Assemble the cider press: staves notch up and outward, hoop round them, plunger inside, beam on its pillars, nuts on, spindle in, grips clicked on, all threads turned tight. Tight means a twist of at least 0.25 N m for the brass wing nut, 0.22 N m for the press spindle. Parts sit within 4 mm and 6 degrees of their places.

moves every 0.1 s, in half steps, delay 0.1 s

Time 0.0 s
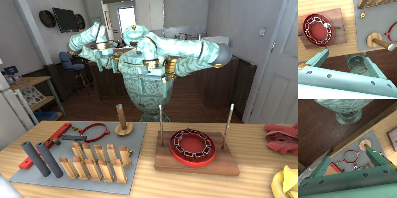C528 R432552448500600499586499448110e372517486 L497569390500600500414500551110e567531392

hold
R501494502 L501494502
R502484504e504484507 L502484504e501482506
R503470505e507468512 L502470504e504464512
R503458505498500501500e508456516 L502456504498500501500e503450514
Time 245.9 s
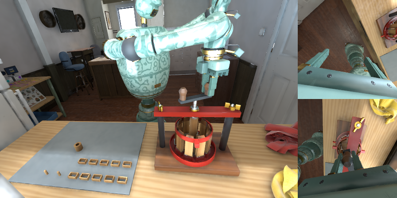C528 R549560365500600499525499403027e481516387 L596532461500600499420500440110e611488530

hold
R499514498
R499506498
R500500500
R500494500
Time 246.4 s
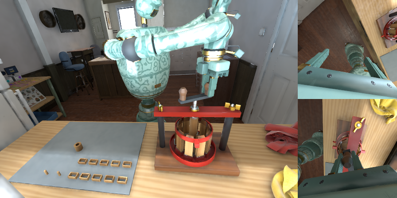C528 R549560365499600499525499403026e481516387 L596532460500600500420500440110e611488530

hold
hold
R500494500501500502516
hold
hold
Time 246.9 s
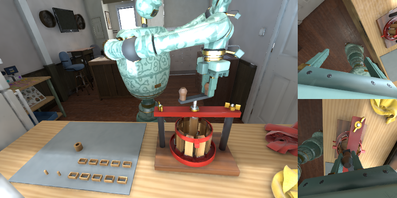C528 R549560365499600499525499403028e481516388 L596532460500600500420500440110e611488530

hold
R498496501
R498484501
R500464500
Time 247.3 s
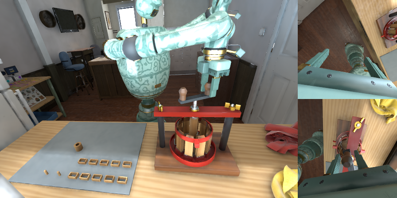C528 R549559365498600499525500403042e482515388 L596532460500600500420500440110e611488530

R501434502
R496412505
R480412517
R460428535
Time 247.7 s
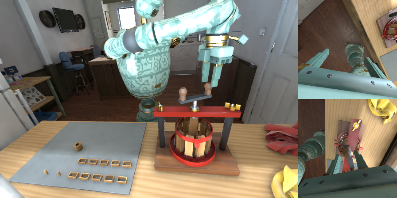C528 R549547365498600499525500403042e483507390 L596532460500600500420500440110e611488530

R435458553e422490464
R419482566e409512458
R421498565
R433500556
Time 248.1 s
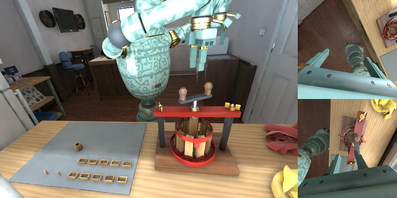C528 R537537375499600499525499403042e469503384 L596532460500600500420500440110e611488530

R454502541
R472502524
R486500512
R494500506
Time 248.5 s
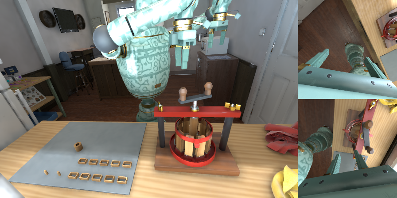C528 R527537384499600499525499403042e459505381 L596532460500600500420500440110e611488530

hold
hold
hold
hold
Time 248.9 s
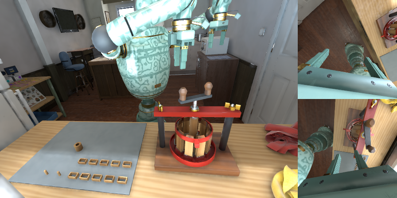C528 R526537384498600499525500403042e458505381 L596532460500600500420500440110e611488530

hold
hold
hold
hold
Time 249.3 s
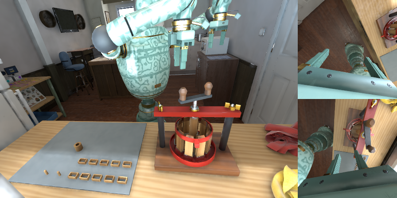C528 R526537384498600499525500403042e458505381 L596532460500600500420500440110e611488530

done
